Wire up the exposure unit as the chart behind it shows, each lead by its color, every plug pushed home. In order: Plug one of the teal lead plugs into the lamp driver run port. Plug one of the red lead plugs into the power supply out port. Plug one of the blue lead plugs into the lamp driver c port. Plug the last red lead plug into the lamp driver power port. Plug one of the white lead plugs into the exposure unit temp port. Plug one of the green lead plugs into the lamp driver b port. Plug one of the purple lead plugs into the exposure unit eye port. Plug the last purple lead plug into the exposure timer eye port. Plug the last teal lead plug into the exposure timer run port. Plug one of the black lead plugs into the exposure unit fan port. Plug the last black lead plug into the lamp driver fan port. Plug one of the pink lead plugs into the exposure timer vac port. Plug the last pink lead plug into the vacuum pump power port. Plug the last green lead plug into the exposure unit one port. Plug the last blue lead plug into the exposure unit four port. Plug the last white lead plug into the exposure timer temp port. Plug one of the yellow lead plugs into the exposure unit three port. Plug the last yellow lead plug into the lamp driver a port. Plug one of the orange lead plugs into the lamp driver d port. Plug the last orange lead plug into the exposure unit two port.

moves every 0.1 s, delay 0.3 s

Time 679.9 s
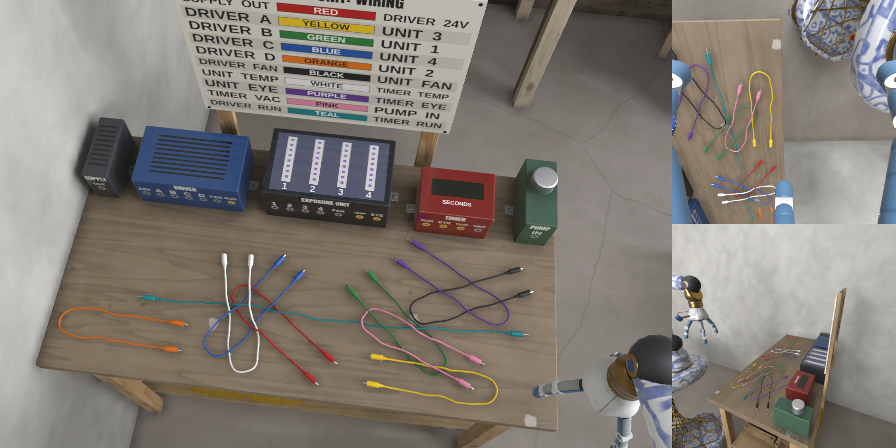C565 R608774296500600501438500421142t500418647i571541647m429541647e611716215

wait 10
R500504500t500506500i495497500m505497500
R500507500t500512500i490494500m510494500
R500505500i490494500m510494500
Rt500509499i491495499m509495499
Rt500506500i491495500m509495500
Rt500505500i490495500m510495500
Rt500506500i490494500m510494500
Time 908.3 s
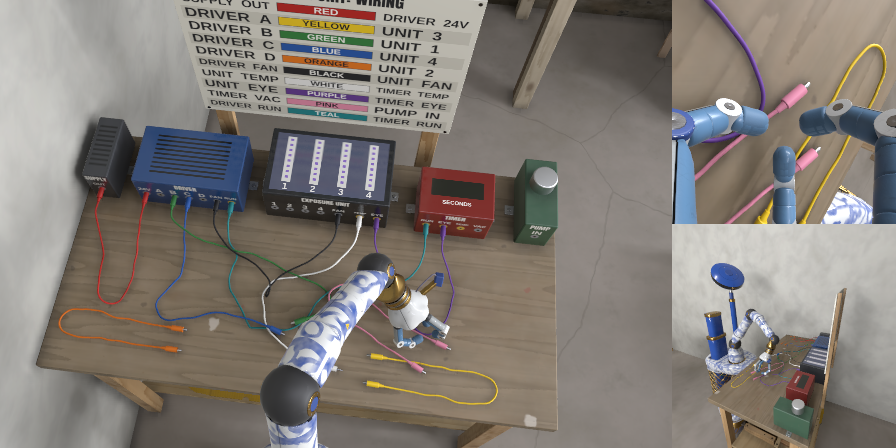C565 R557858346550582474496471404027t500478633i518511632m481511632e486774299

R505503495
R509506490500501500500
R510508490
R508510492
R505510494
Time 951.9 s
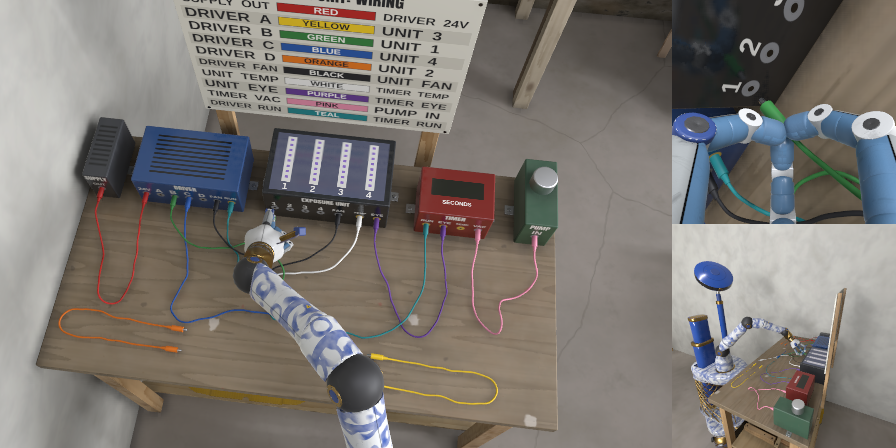C565 R469853409508568573493573432001t500493630i509504633m491503633e513783304

R499503507
R499503505
R500501503
R500499504
R501499505
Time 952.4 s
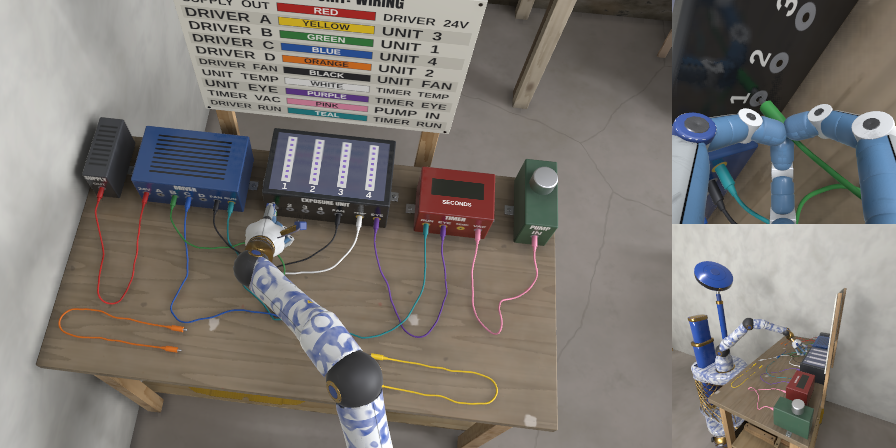C565 R469853413509568573493573432001t500493630i509504633m491504633e512786307

Rt500504498i490495492
Ri488495492m511494492
Rt500505497i487494490m512494490
hold
hold
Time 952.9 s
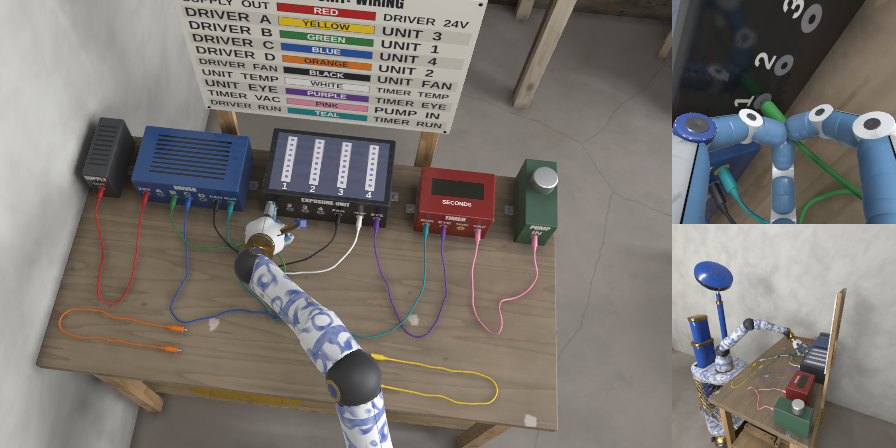C565 R469852413509568573493573432001t500494630i509504633m491504633e512786307

R501500505
R501500507
R502501508
R502500509
R503500511501501501500
R502501510
R502500509
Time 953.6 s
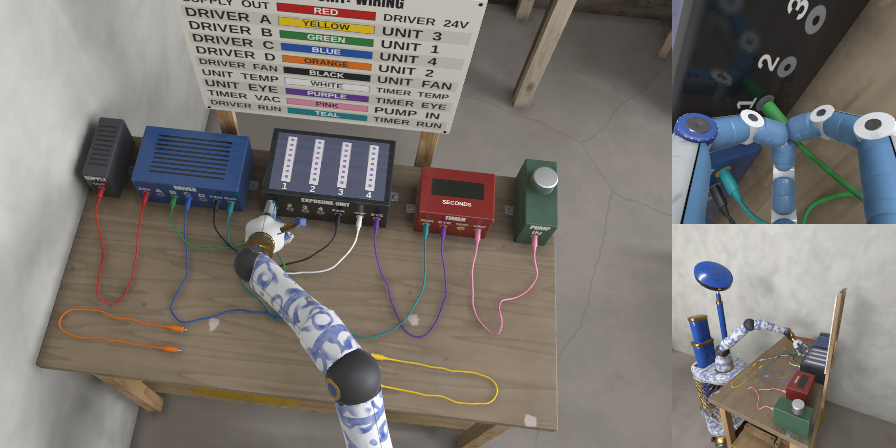C565 R469852415509568573493573432001t500495630i509505633m491505633e512787308

R502501508i487492491
R502501505
R502501501500500500500i488492492m512492492
R501501500t500499500i491494494m509494494
R501500499t500494502i499499498m501499498
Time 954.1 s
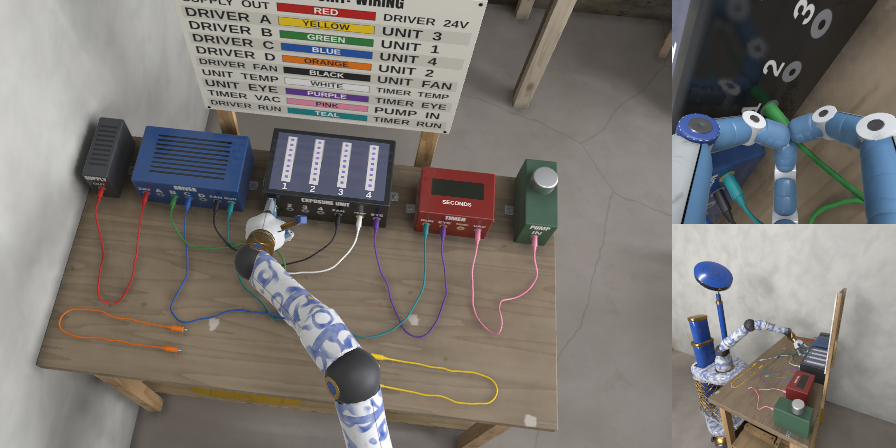C565 R469852416509568573492573433002t500496629i509506632m491506633e512788309

R501500499t500491503i504502500m496502500
R501499498t500491503m495503500
R500497495t500492503i505503501m496504500
R499494493t500497501i502502500m498502500
R498490488t500497500i503502500m497502500
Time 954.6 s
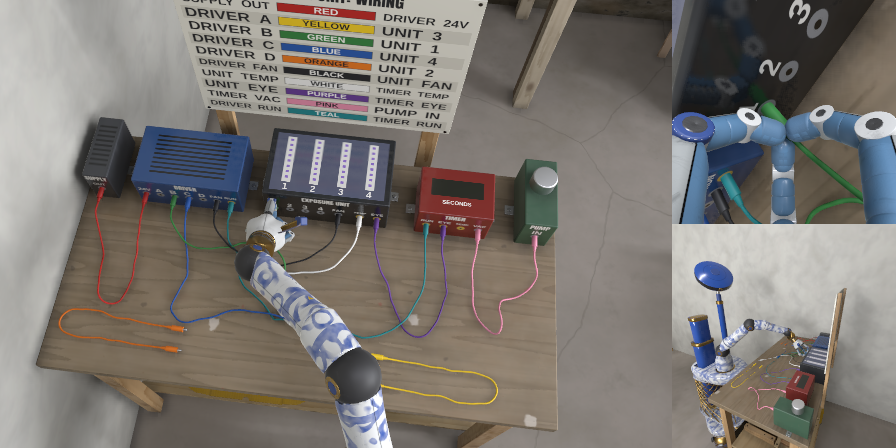C565 R470852415509568573492573433007t500489631i510506632m489505632e512787308

R498485484
R498479480
R498478479
R499486486
R500495496
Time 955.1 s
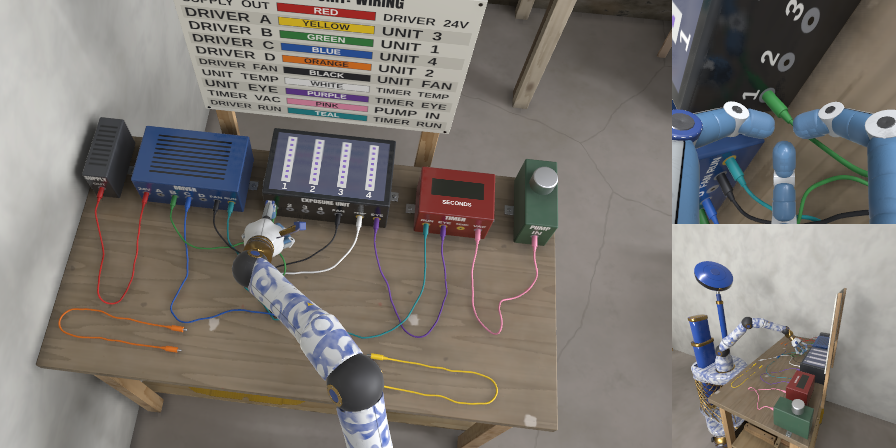C565 R469845407508568573492574433019t500482633i515509633m485509633e513781302

hold
hold
R501501494495504500500t500497500i502501500m498501500
R501503489489509501500t500496500i503502500m497502500
R501503486485515503500
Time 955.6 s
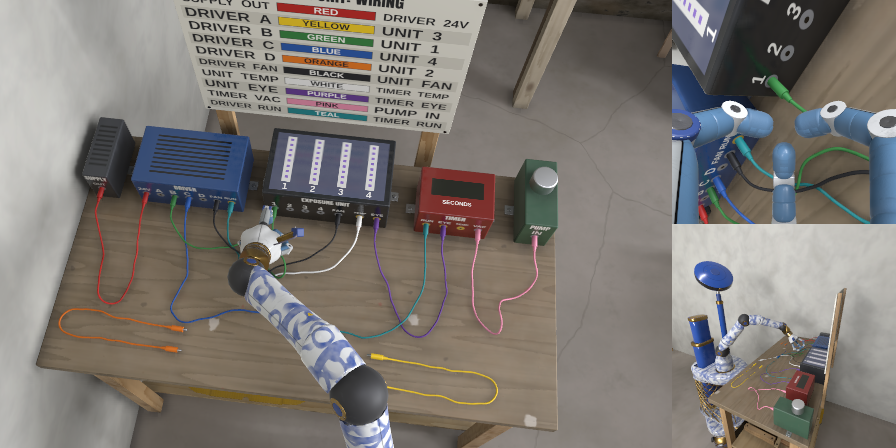C565 R468842404509568573492573433020t500482633i515509633m484509633e514778299

R502503485482519505500i502501500
R502504482481522507500
R503504480482525508500
R503503478484527508500
R503503477487529508500
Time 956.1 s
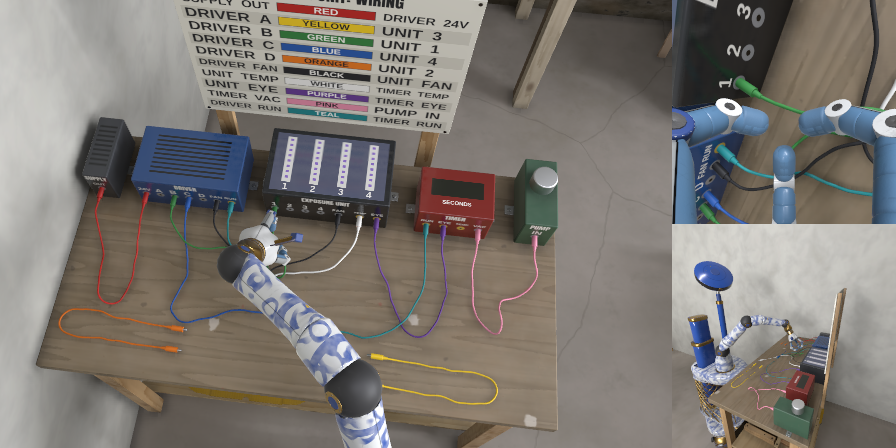C565 R470844395519586547464551421027t500478633i518511633m481511633e510784305

R504502476491531507500
R505502474494531505500
R505501473497532502500
R504501472499532499500
R504501472501532495500e495496495
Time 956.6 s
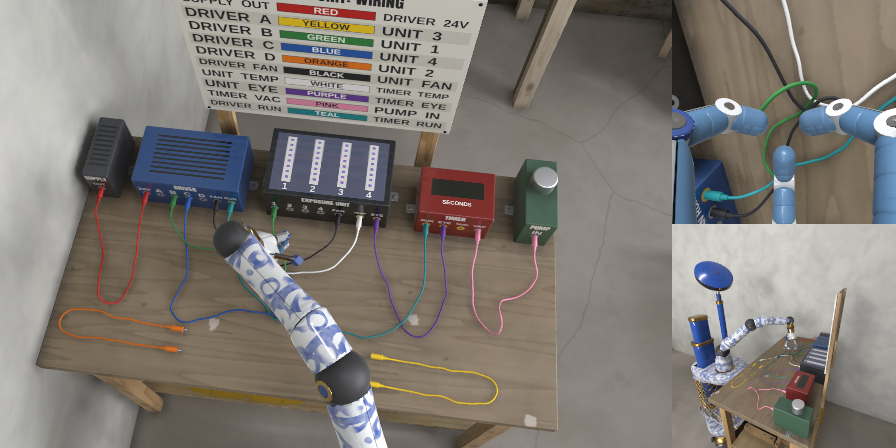C565 R471846383522596518424528442027t500478633i519511633m481511633e507788307

R504503473501532492500
R503506476500530489500
R502508477499529486500
R502512481498528485500
R502516485497525485500
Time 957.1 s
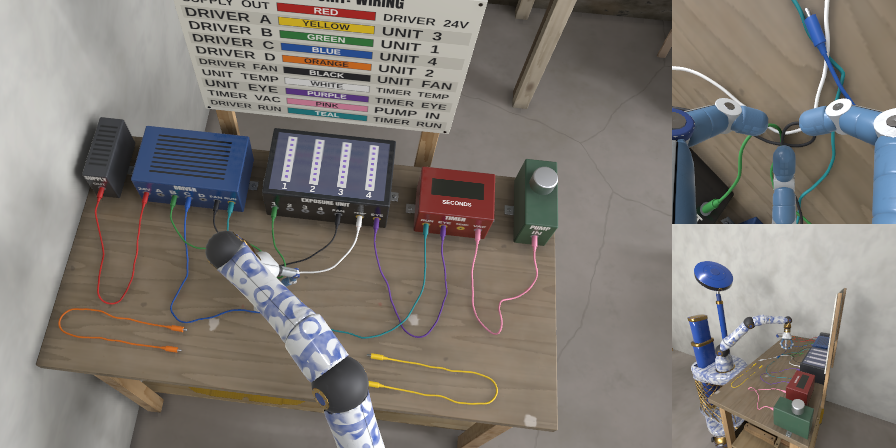C565 R474847367534594502406534494027t500478633i519511633m481511633e504786305

R502520490497518488500
R501521495498511492500
R500513498
R500505499499501499500
hold
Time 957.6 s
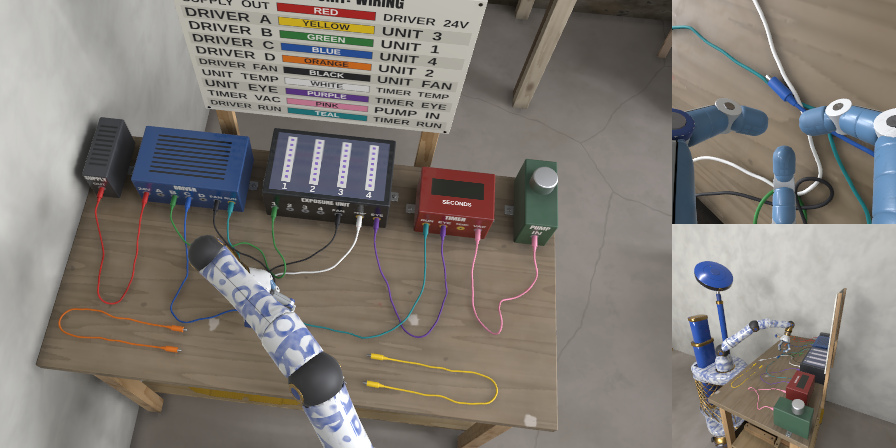C565 R475856358552583479424557532027t500478633i519511633m481511633e494798310

hold
R506502498
R512505496
R514508495
R512509496
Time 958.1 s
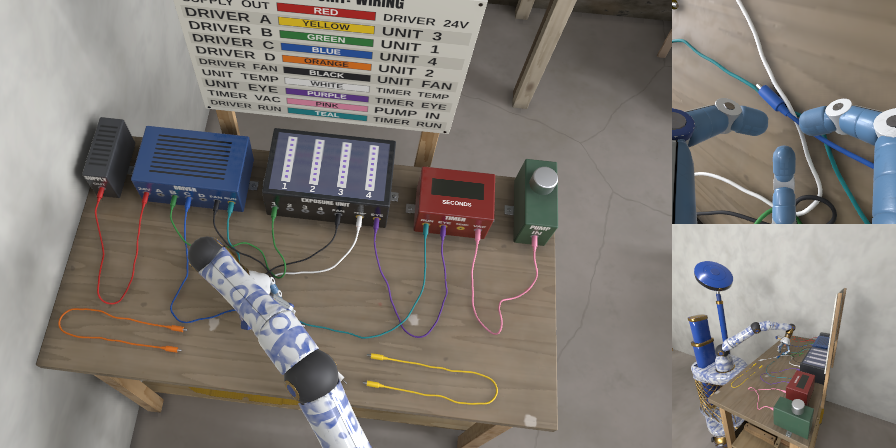C565 R475858358553582478425557532027t500478633i519511633m481511633e494798310

R508509498
R504509499t500504500i497499500m502498500
R501506499t500506500i495497500m504497500
R500503500
R500502500t500504500i496497500m505498500
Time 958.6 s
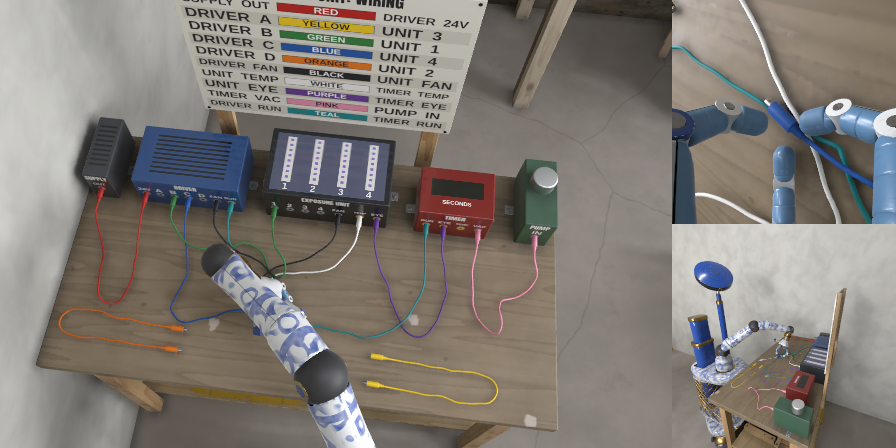C565 R481863356553582478425558532027t500478633i519511633m481511633e498794309

R501502500t500504500i495498500m505498500
Ri495498500
R501502500t500498500i495498500m505498500
Ri495498500m505498500
Ri494498499m501501500
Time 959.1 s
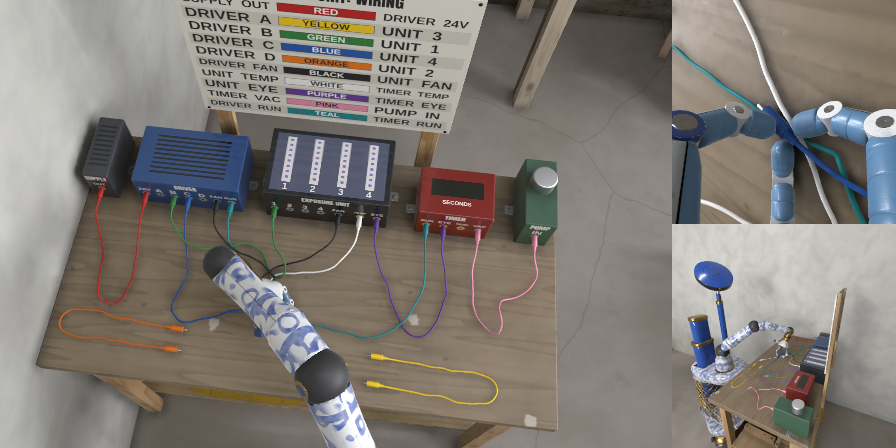C565 R481864356553582478425557532012t500486633i513506633m487506633e498794309

Ri494498499
Rt500502500i497500498m503500499
R501499500t500504498i495498496m506498497
R500496500t500505498i494498495m507498497
R496496502
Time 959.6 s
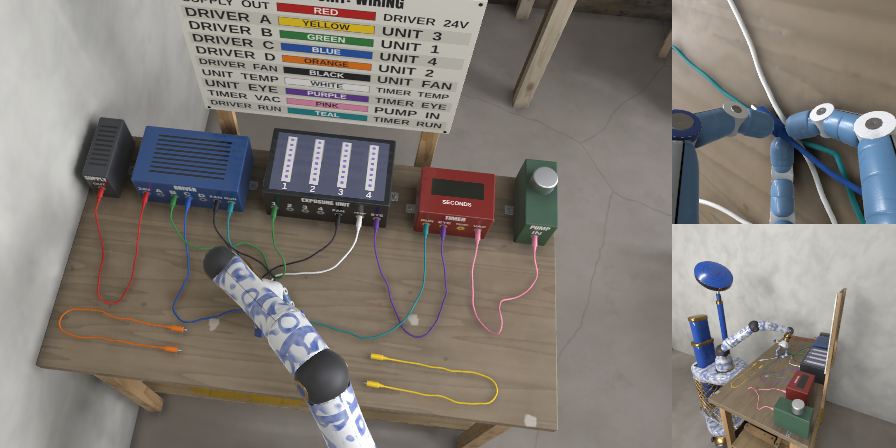C565 R481864356553582478425557532011t500483633i509504634m489505633e498794309

R492497503t500504498i493497495m507497496
R491494504i492496494m507497495
R493488503t500504498m507497495
R496482502t500503499m507497496
R499479501
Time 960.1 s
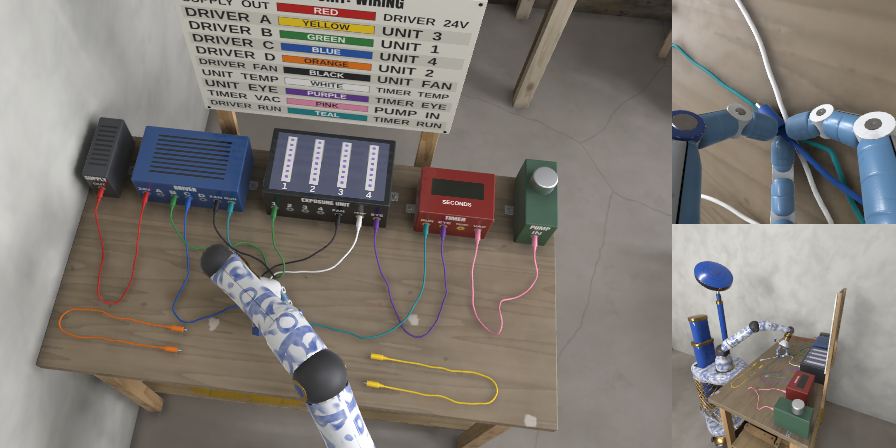C565 R479862357553582477425557532007t500487631i510505634m491504632e496796310

R500486500t500502500i491497494m508498496
Rt500502499i490496493
R500499500m508497495
Rt500503499m509497495
hold
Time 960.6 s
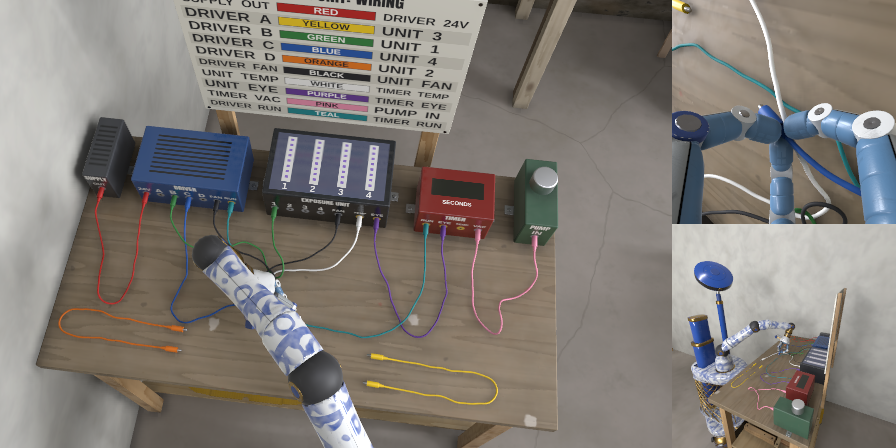C565 R477854358553582478425557532004t500489631i510503634m491503632e495796309

hold
Ri489496493
hold
hold
hold
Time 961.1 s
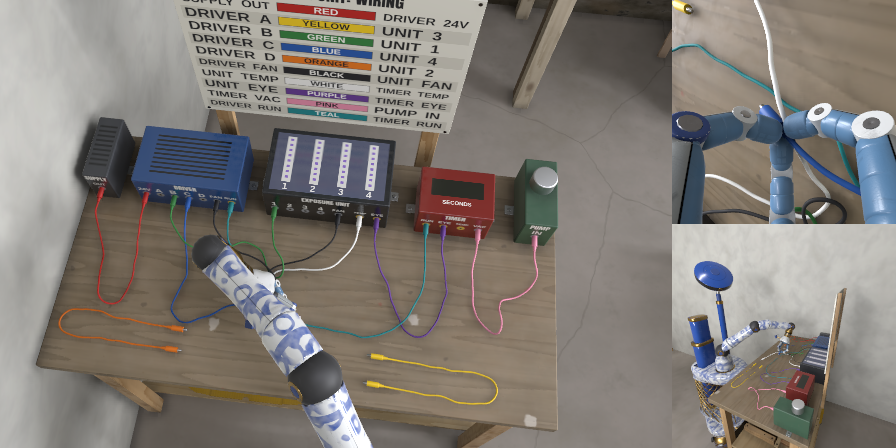C565 R477854358553582478425557532004t500490631i510503634m491503632e495796309

R502493503501495504500t500505497i486495490m512495492
R504486507503489508500i486494489m513495491
R507483510503483512500t500505497
R507482513503478514500i486494489
R509482516502474514500
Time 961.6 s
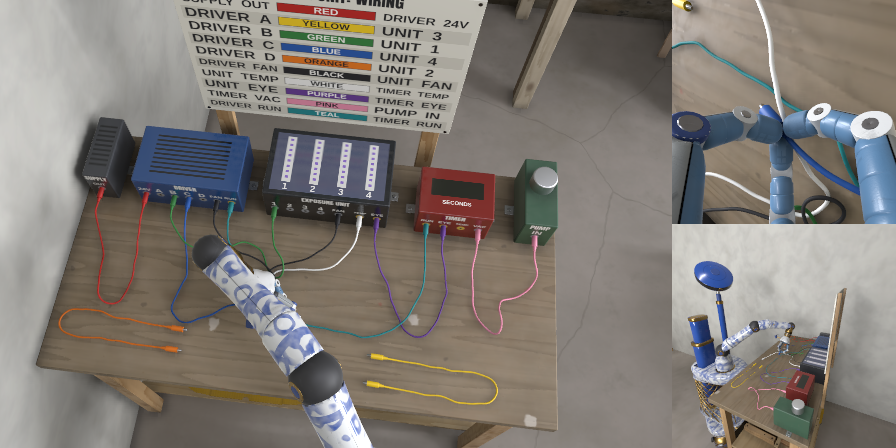C565 R478851359550585484419552527003t500490630i509503634m492503633e498792307

R510483519501472514500
R511487522499471512500
R512491524499470509500
R512497526499469505500
R513501527500469502500
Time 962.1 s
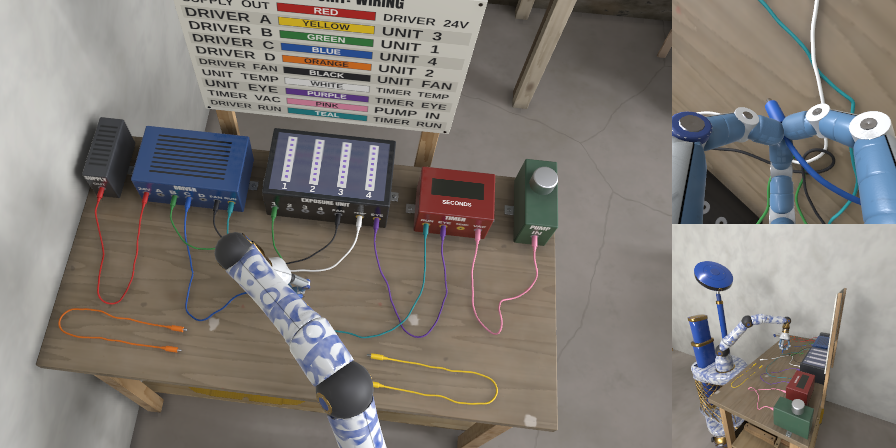C565 R482844368531595504406531488002t500491630i509502634m492502633e512781301

R513504527502469498500
R512505525504469496500
R511507523507470494500
R511509522511471493500
R510511520514473492500
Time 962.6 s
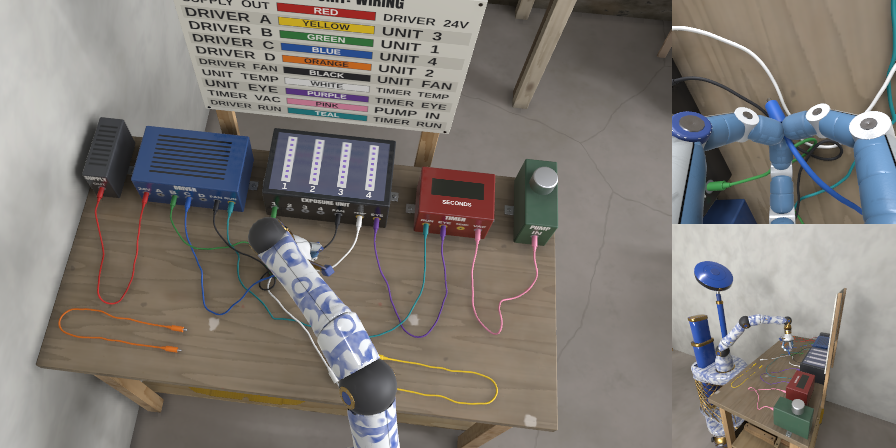C565 R490844385521596520432529433002t500491630i509502634m492502633e519781303

R509512519517474493500
R507512517519476494500e513488484
R505511516518479495500
R504511520513486498500
R503510522507494500500
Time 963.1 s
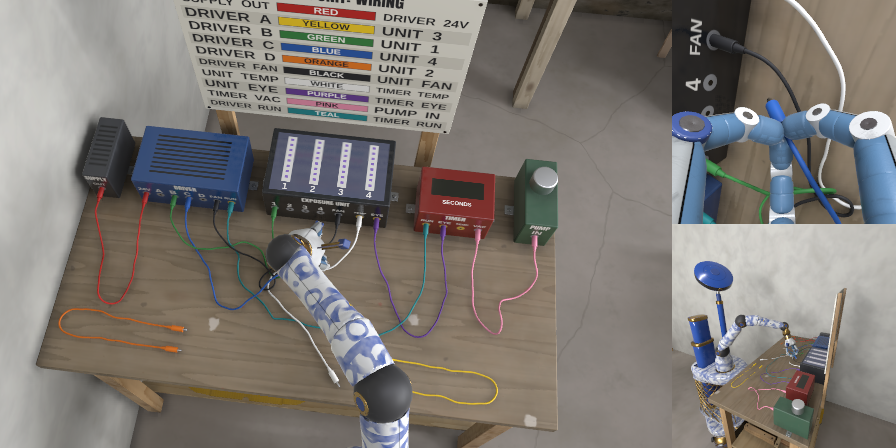C565 R495849396517585550473553420002t500491630i509502634m492502633e526776297

R503507515503498500500
hold
Rt500503498i488495491m511496492
Rt500502499i489496493m510497494
hold
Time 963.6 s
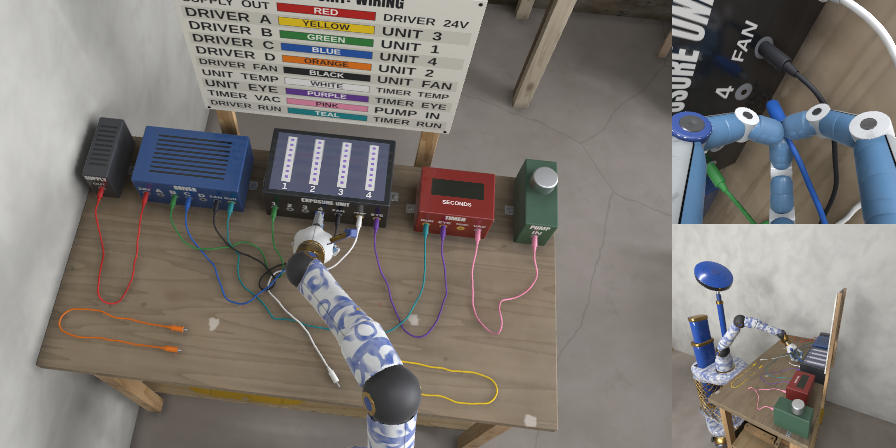C565 R496853406510575566489566426002t500491630i509502634m492502633e527777299

R500499501503497500500
R500498503507494499500
R501498503508493499500
R501498503508493500500
R502498503508493500500
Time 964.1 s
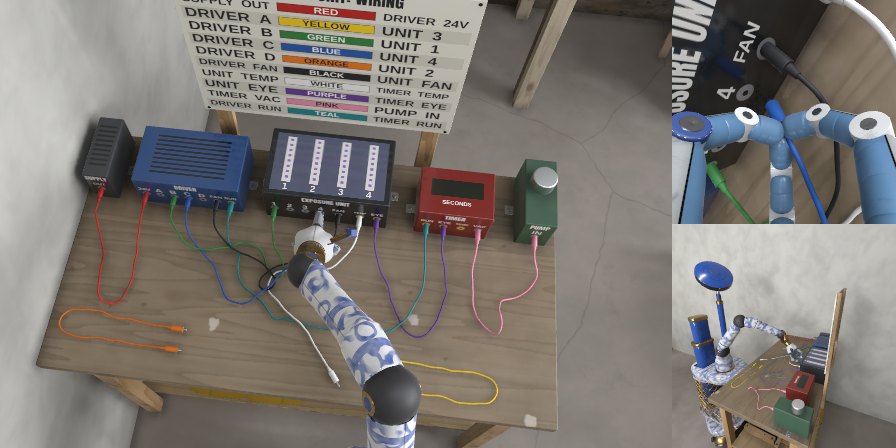C565 R496853406508571570493570429002t500491630i509502634m492502633e527776297

R501499502507494500500
R498502503504496500500
R497504505
R498503505
R500501504
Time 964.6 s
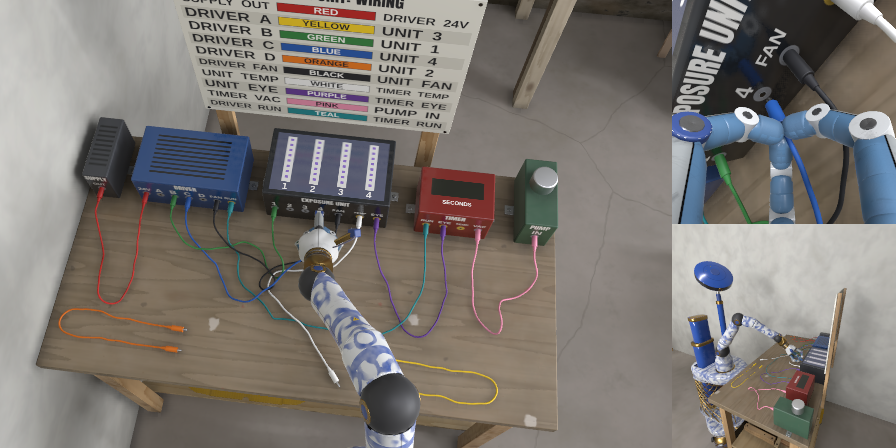C565 R496852408499562579501579438002t500491630i509502634m492502633e526774295

R501499505t500503499i488496492m511497493
R502499506t500504498i487495491m512496492
Ri486495490m513495491
R501502505t500505498i486494490
hold
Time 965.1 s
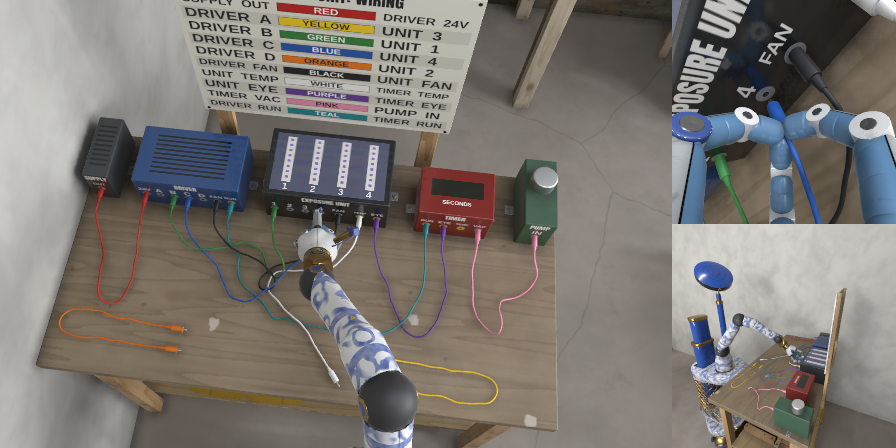C565 R496852410499562579501579438002t500491630i508503634m492502633e526775296

hold
R501501501
R500502497
R499501494
R499500492t500504498i487495491m512495492
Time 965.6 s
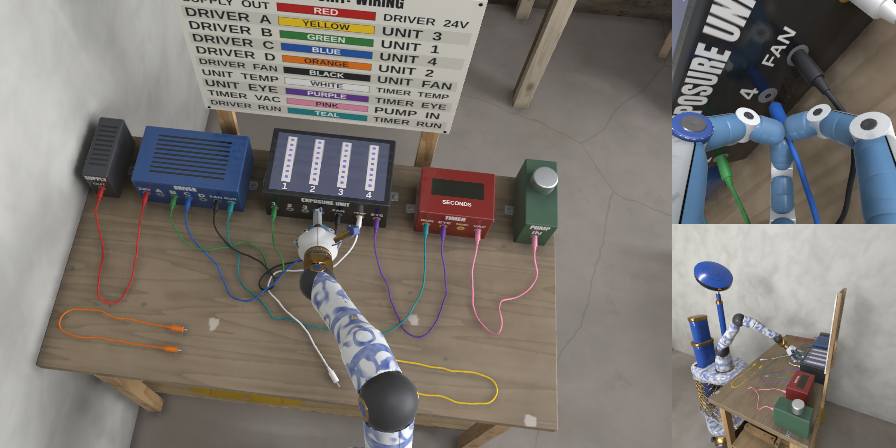C565 R496852410499562579501579438002t500492630i508503634m492503633e526775296

R500500494t500503498i488496492m511496493
hold
hold
R502498500503501500500
R503497500507501500500
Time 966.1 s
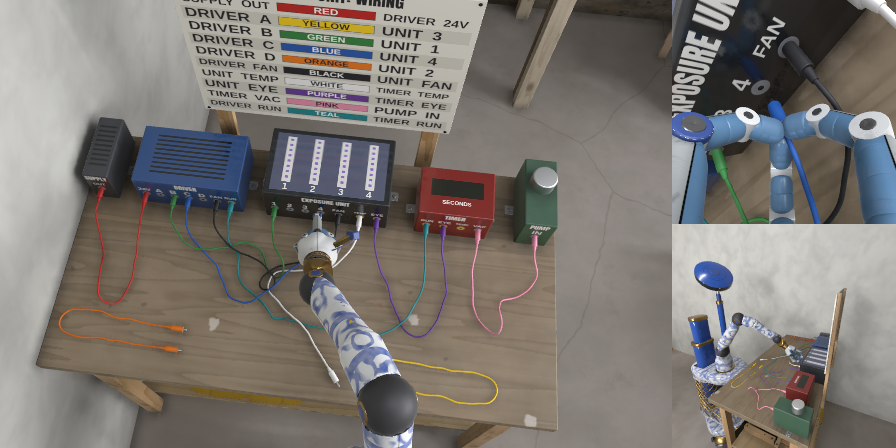C565 R496853407499562579501579438002t500491631i508502634m492502634e525774294

R504497499508501500500
R503497500507501501500
R500500503504500501500
R498503505
R498502505
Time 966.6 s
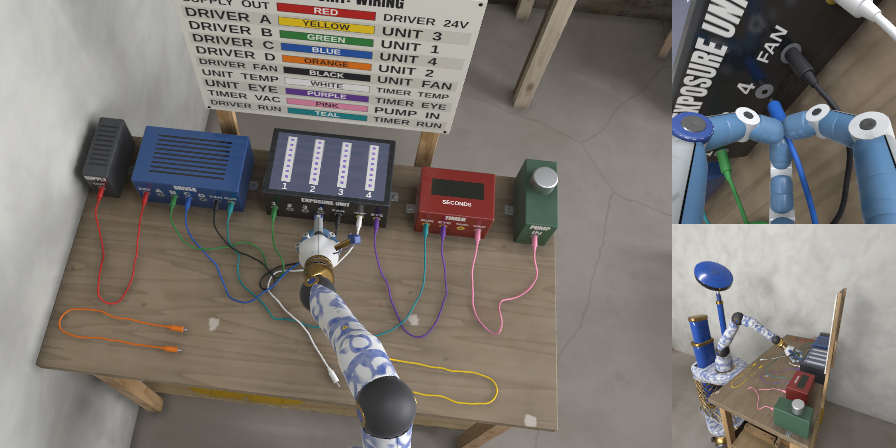C565 R497851407500554584500584446002t500491631i508502634m492502634e525773293

R500501504
R501500504
R501499505
Rt500504498i487495491m512495492
Rt500504497i486494490m513495491
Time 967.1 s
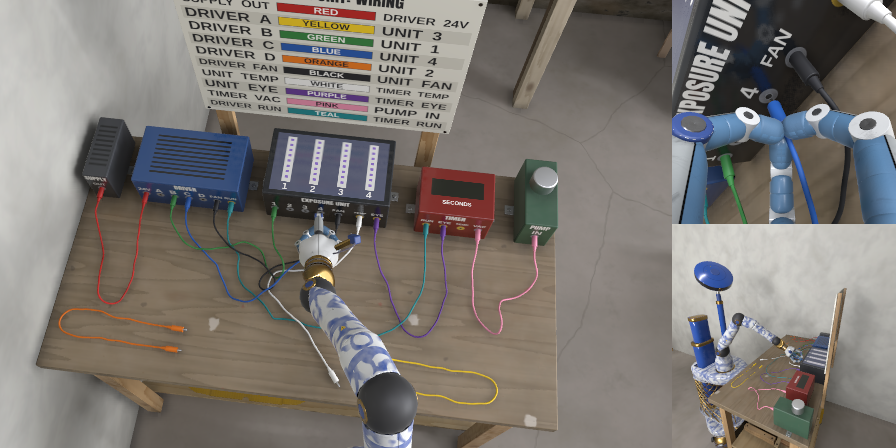C565 R496852409500552585500585448002t500491631i508503634m491502634e525774295

Rt500505497i485494489m514494490
hold
R501501503
R501501500
R500501496
R499500493
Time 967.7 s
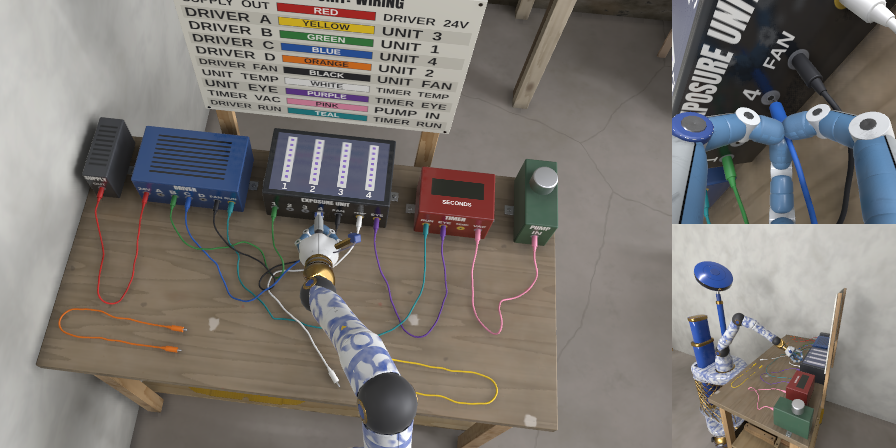C565 R496852409500552585500585448001t500491631i508503634m491502634e525774295

R499500491t500503498i488496492m511496493
hold
hold
R500500500
hold
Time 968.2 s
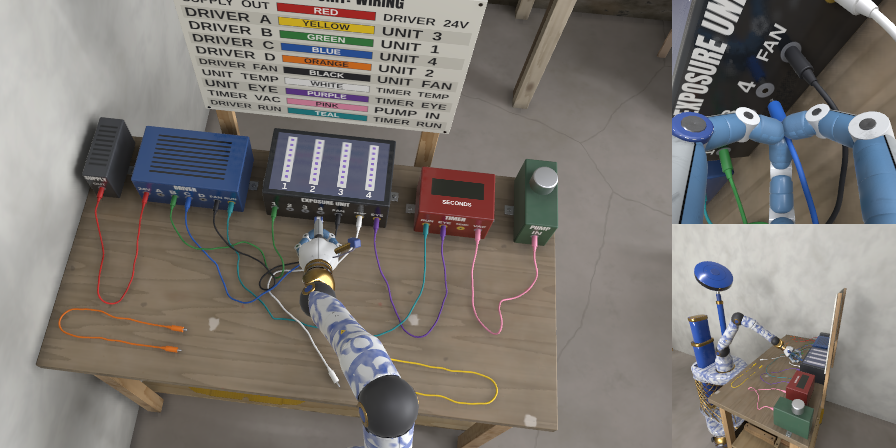C565 R496852406500552585500585448002t500491631i508502634m491502634e525773293

R500499499501500500500
R503497499503502499500
R505495500505504500500
R501498502504503500500
R498502505
R498502505
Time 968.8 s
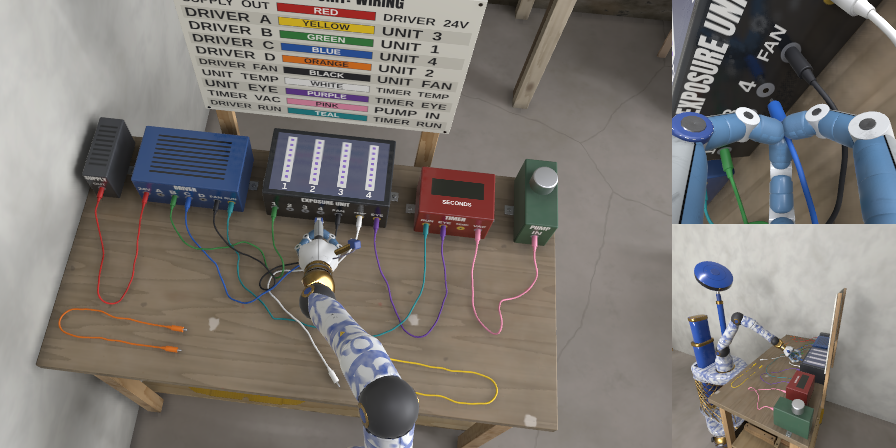C565 R497851406502549587499587451002t500491631i508502634m491502634e525773293

R499501504
R500500504
R501499504
hold
Rm512496492
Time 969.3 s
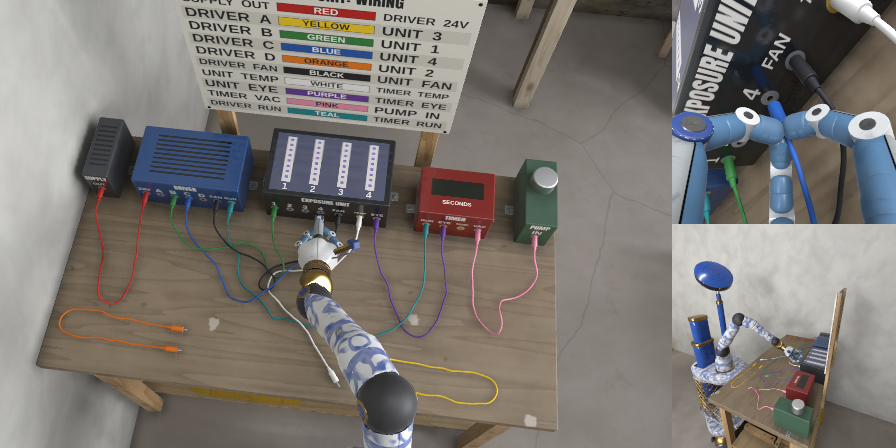C565 R497851408504547588498588453002t500491631i508502634m491502634e525775295

Rt500504497i487495490m513495491
Rt500505497i486494489m514495490
Ri485494489
R500501503
R500502506
R501502508
R501501509
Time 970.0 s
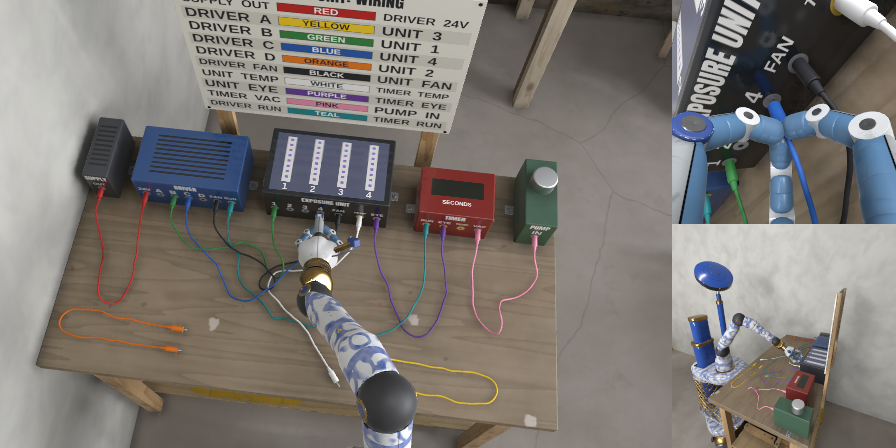C565 R497851409504547588498588453001t500491631i508502634m491502634e525775296

R501501510
R502501512
hold
hold
R502502506
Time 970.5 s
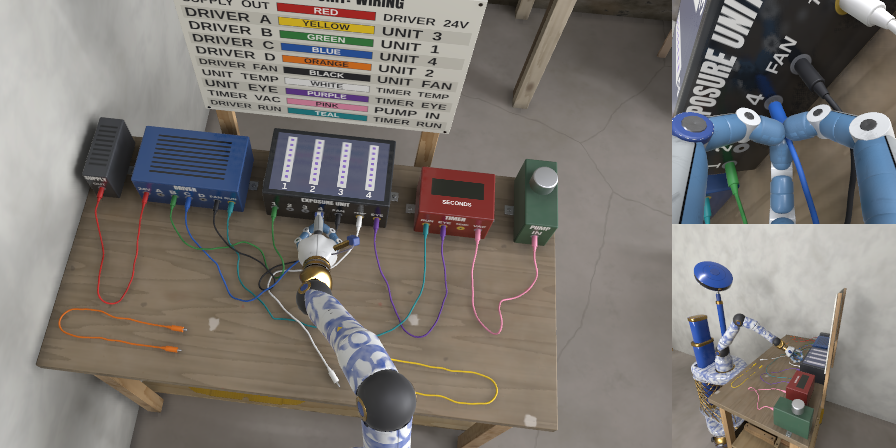C565 R497851411503547588498588453002t500492630i508504633m491503633e525776297

R501502503i486492490
R501502502t500501499i490495493m510496493
R501502501t500497501i499500497m502501497
R501501501t500493502i504504499m497504499
R501500499t500493503i506505500m496505500
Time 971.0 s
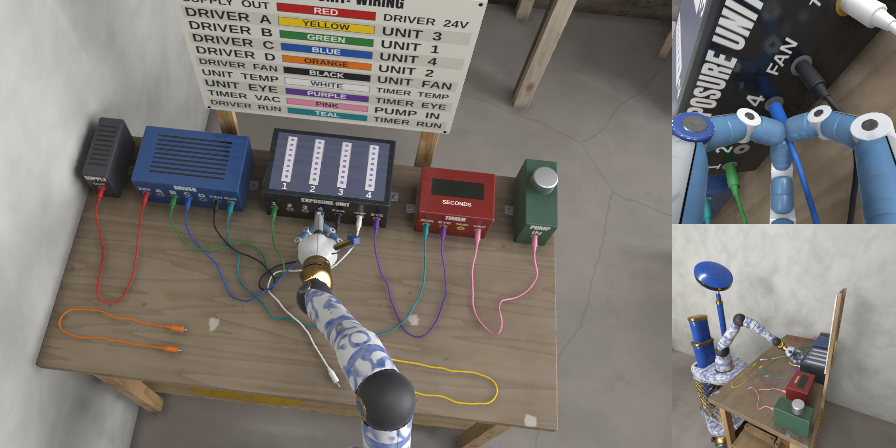C565 R497851410504547588499588453002t500492630i508504633m491503633e525775297

R500498495m496505500
R500496491i506505501
R499492487t500497500i507505501m497502500
R499488482i506505500
R498482478i503502500
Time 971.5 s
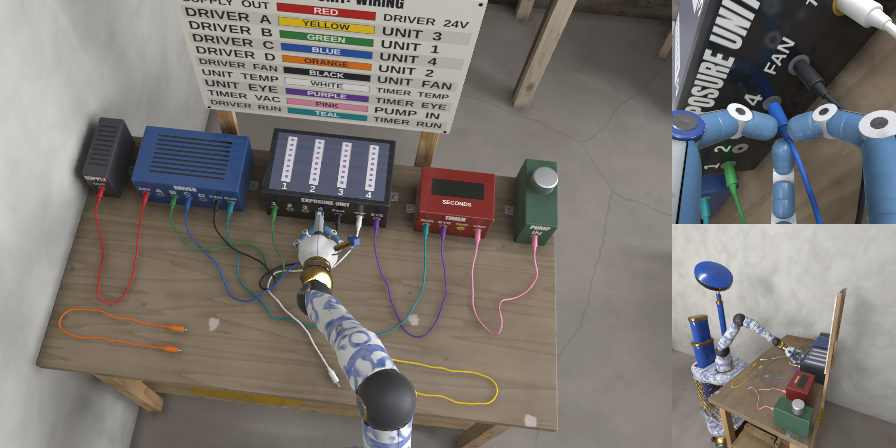C565 R497851408504547588499588453014t500485633i513507632m487508632e525774295

R498480477i499499500
R499487485500500500500
hold
hold
hold
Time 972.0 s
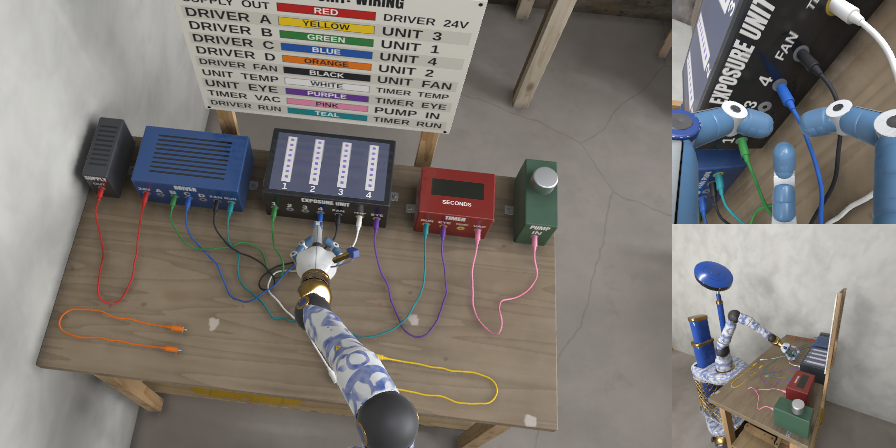C565 R496843398503547588498588453021t500482632i517510633m485509633e524768283

R500503505494501500500t500501500i498499500m501499500
R500506512489502500500t500502499i497498498m503498498
R500508517485502501500t500501500i498499500m501499500
R500509518482502501500t500502499i497498498m503498498
R499511517484501501500t500500501i501500501m499501501
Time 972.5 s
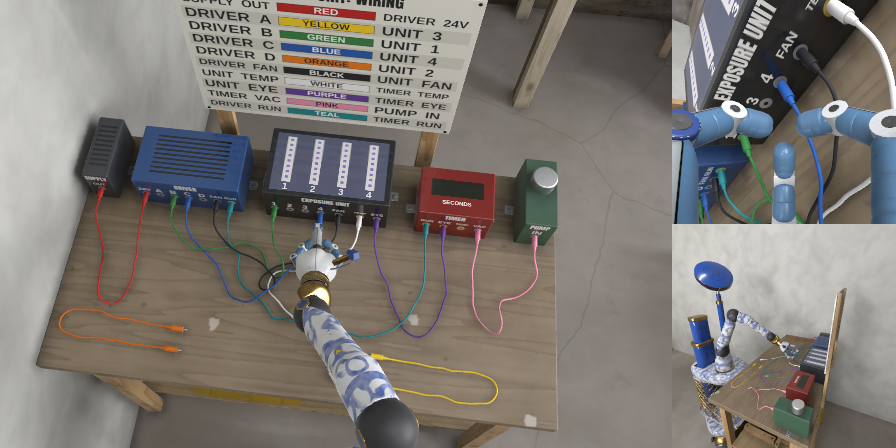C565 R496844400504552585498585448019t500482632i515509633m485509633e523769285

R499513516488500501500i500500501
R501511513493500501500i501501501m499501501
R501509509t500501500i500500501
R500505504t500505500i496498500m504497500
hold
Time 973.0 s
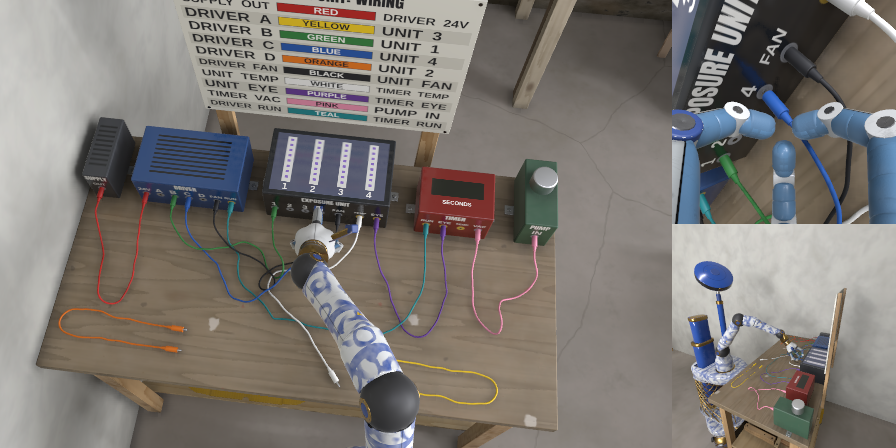C565 R496851409505574567494568427017t500484633i514508633m486508632e527777299

Rt500505500i495497500m504497500
Rt500505500i495497500m504498500
Rt500505500i496497500m504498500
Rt500500499i499499500m501500500
Rt500502498i495497496m505497496
